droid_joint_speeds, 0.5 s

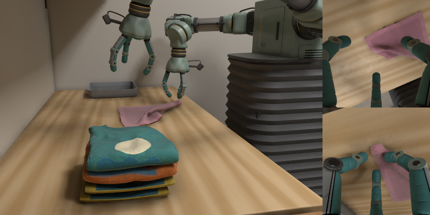R joints 89 34 -98 119 113 -100 70, 427 -123 46, 5 0 -100, 68 73 3, 34, tips 0 -25 147, 22 12 147, -21 13 147. L joints 110 26 -110 74 -91 80 -60, 635 131 194, 20 -22 -96, 14 -96 25, 95, tips 0 55 147, 48 -28 147, -48 -28 147. Torso joints 262. Base. Camera 705 1041 289, -18 -95 -24, -98 18 0

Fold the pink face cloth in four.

[0.08, 0.01, 0.04, -0.03, 0.13, -0.04, -0.16, 0.76, 0.000, 0.000, 0.000, 0.000, 0.000, 0.000, 0.000, 0.000, 0.000, -0.01, 0.02, -0.02, 0.07, -0.03, 0.00, 0.40, 0.45, 0.000, -0.010, 0.000, -0.010, 0.005, -0.002, 0.008, 0.004, 0.000, 0.000, 0.000, 0.000, 0.000]
